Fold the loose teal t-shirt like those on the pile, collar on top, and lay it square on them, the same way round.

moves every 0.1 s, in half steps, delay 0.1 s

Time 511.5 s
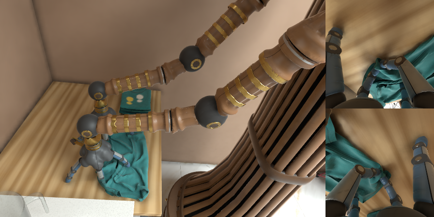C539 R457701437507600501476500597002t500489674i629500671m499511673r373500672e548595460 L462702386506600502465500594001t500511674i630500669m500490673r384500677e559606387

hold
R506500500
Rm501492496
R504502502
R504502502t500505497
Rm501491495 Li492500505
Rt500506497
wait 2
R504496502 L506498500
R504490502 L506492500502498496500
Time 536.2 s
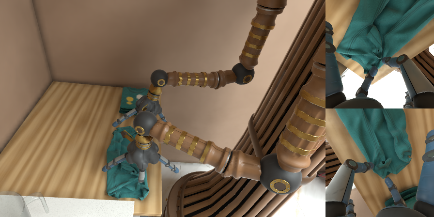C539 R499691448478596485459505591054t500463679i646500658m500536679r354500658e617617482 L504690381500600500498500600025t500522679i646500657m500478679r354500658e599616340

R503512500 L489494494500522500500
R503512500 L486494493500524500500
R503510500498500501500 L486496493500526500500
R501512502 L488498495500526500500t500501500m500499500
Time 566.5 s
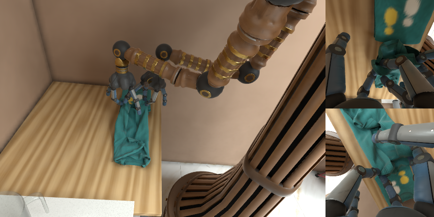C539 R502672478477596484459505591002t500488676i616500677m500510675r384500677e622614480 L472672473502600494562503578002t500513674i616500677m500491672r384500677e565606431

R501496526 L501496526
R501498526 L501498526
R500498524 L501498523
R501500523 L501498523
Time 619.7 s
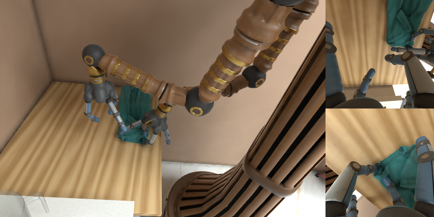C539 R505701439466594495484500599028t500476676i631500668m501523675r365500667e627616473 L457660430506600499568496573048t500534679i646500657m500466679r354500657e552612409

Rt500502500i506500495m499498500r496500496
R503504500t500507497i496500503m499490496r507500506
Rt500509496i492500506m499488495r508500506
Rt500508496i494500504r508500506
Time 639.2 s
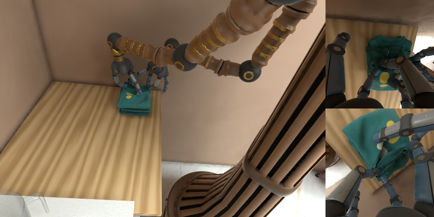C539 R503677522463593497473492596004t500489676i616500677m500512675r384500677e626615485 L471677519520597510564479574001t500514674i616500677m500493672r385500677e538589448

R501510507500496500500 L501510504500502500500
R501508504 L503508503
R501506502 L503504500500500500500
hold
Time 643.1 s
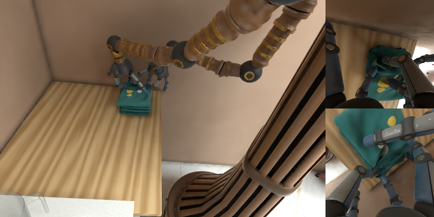C539 R504679528461592504475485596004t500489676i616500677m500512676r384500677e628615485 L470679526520596520553473581027t500524679i644500660m500477679r356500659e538587450

hold
Li505500496
L502498499i504500496
L503498500i502500498
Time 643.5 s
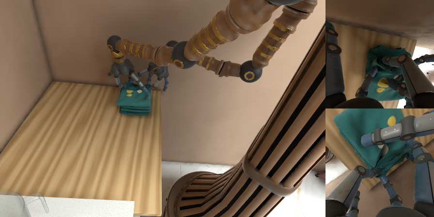C539 R504679528461592504475485596004t500489676i616500677m500512676r384500677e628615485 L470679526520596520553473581028t500524679i645500659m500477679r354500657e538587450

hold
hold
hold
L500492497
L500484497
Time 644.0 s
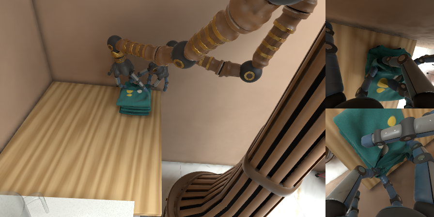C539 R504679528461592504475485596004t500489676i616500677m500512676r384500677e628615485 L471679526520596520553473581028t500524679i646500657m500477679r354500657e538587450

L503478497
L502472496
L497468497
L497466497
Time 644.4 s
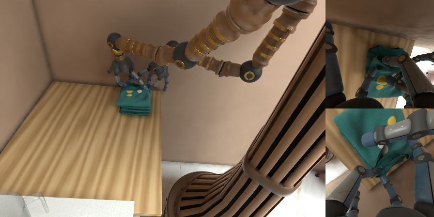C539 R504679528461592504475485596004t500489676i616500677m500512676r384500677e628615485 L470674526519596520553473581028t500524679i646500657m500477679r354500657e540588450

L495466497
L493464495
L492464494
L490464495
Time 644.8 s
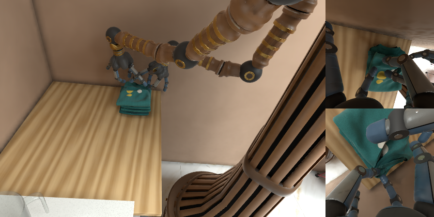C539 R504679528461592504475485596004t500489676i616500677m500512676r384500677e628615485 L469666525519596520553473581028t500524679i646500657m500477679r354500657e540588450

L485464489
L477464477
L469466468
L464468462
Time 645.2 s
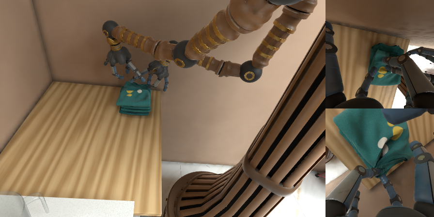C539 R504679528461592504475485596004t500489676i616500677m500512676r384500677e628615485 L464659522519596520553473581028t500524679i646500657m500477679r354500657e538587450

L463470461
L463474458
L464476459
L468480464
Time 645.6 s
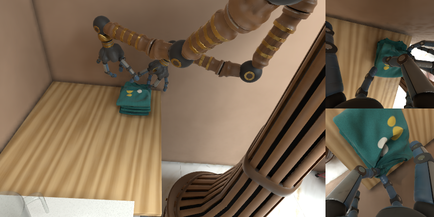C539 R504679528461592504475485596004t500489676i616500677m500512676r384500677e628615485 L456653514519596520553473581028t500524679i646500657m500477679r354500657e533586449

L479486476
L492494488
hold
hold
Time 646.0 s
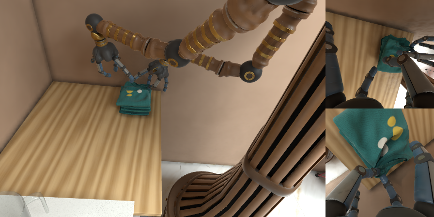C539 R504679528461592504475485596004t500489676i616500677m500512676r384500677e628615485 L452651510520596520553473581028t500524679i646500657m500477679r354500657e531586448

hold
hold
R500498500503502500500t500501500i500500499r499500500
R501498502506504500500t500498500i508500496m500501500r492500496
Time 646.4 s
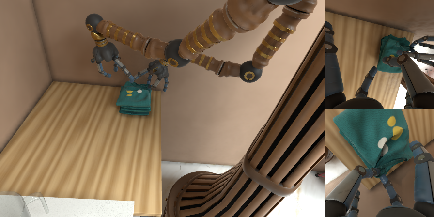C539 R504679528461592505475485596004t500489676i616500677m500512676r384500677e628615484 L452651510520596520553473581028t500524679i646500657m500477679r354500657e531586448

R501496502508504501500t500493502i517500491m500506502r483500491
R500496503510506502500t500490502i523500486m500510503r483500490
R500498503510506502500t500491502i518500488r484500489
R501498504508506501500t500494501i514500489r485500489
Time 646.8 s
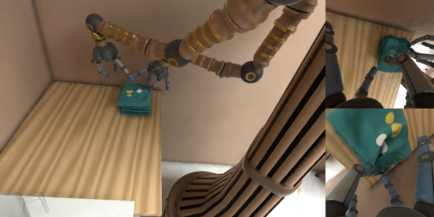C539 R503679529461591512479478595022t500479678i638500665m500520678r366500667e629616483 L452651510520596520553473581028t500524679i646500657m500477679r354500657e532586448

R500496503507506502500t500496501i508500493r488500491
R498496501507504502500
R500498500m500501500
hold
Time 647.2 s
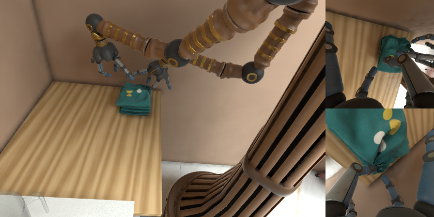C539 R503678530461590517482474595027t500476679i645500658m500522679r355500658e629616483 L452651510520596520553473581028t500524679i646500657m500477679r354500657e531586448

R502498499500502500500
hold
R502490499t500501500
R502482499
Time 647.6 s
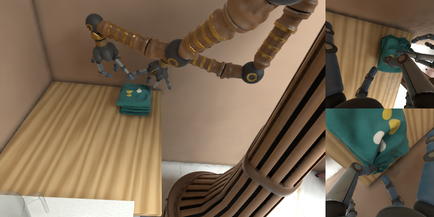C539 R503678530461590518483474595028t500476679i645500658m500523679r355500659e629616483 L452651510520596520553473581028t500524679i646500657m500477679r354500657e531586448

R503478500
R503474500
R502470499
R502470499
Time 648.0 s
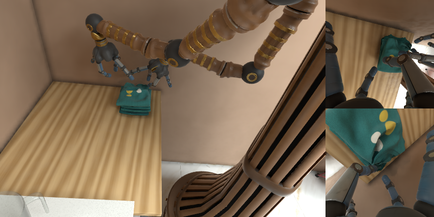C539 R503672530461590518483474595027t500477679i645500658m500523679r355500659e629616483 L452651510520596520553473581028t500524679i646500657m500477679r354500657e531586448

R502470499
R503468497
R503468495499502498500
R504468489496506495500
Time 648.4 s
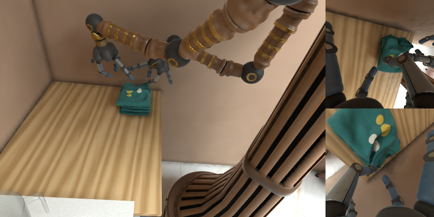C539 R504666530461591517483475595027t500477679i645500658m500523679r355500659e629616483 L452651510520596520553473581028t500524679i646500657m500477679r354500657e531586448

R501470480495508494500
R500470473495510494500
R501474465495510494500
R500474460495508494500
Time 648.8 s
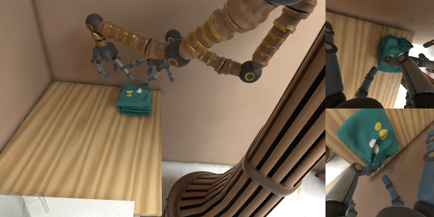C539 R504660525466593516489479597027t500477679i645500658m500523679r355500659e626615483 L452651510520596520553473581028t500524679i646500657m500477679r354500657e531586448

R500476457496508495500
R498480459496508495500
R500484463496506495500
R501486470496504495500
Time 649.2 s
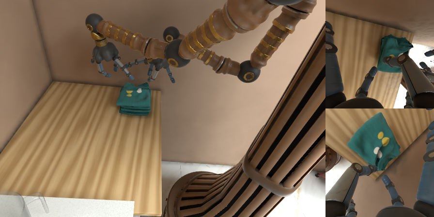C539 R503655516470594515494482598027t500477679i645500658m500523679r355500659e624615483 L452651510520596520553473581028t500524679i646500657m500477679r354500657e532586448

R503492482
R502496493
hold
hold
R505498503498500501500t500503499m500497499r499500499 L501498486502496499500t500499499i499500501m500502499
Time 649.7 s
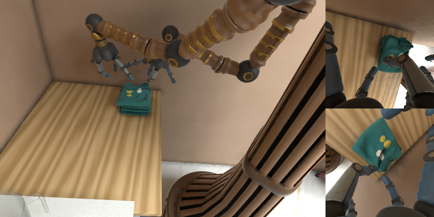C539 R503655514471595515494483598027t500477679i645500658m500523679r355500659e623614482 L452651510520596520553473581028t500524679i646500657m500477679r354500657e531586448

R508498509497502503500t500506497i496500504m500493496r501500501 L503498473502492499500t500495498i496500503m500507497r503500503
R509498511495502504500t500501499i501500500m500499499r499500499 L505500466502490499500t500496500i499500500m500503500r499500500
R511500512494502505500t500503499i497500502m500495498r501500500 L507502465502488499500t500498499i499500501m500504498r501500501e513512494
R510500515494502505500t500499502i501500499m500503503r498500498 L510504462500486497500t500501501i503500498m500499501r499500499
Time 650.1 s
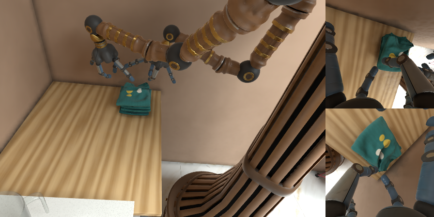C539 R505654515470594512496486599019t500480677i645500658m500519676r356500660e625615483 L452651504519596522547471583020t500520678i644500659m500481678r355500658e535589445

R510498515494502505500t500502501i502500498m500500502 L514506464500486497500t500497501m500503501
R510498515492502507500t500502501m500499502 L517508464500484497500t500498502m500501502
R510500515492502507500t500502499i504500497m500497499 L521510466500484497500t500496501m500503501
R509500513491504505500t500506497i500500499m500490495r500500499 L526510475502482499500t500495500m500505500
